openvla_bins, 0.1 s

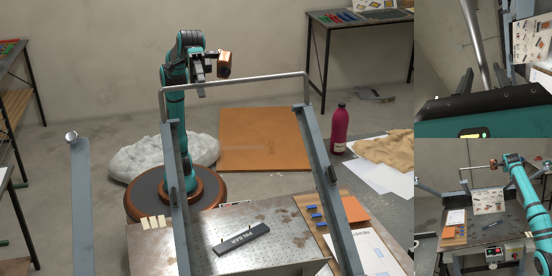R -16 -149 1294, 17 71 -68, 1 69 73, 45. Base. Camera 1090, -6 -87 -49

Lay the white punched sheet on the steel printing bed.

128 127 128 128 128 128 104 128 128 128
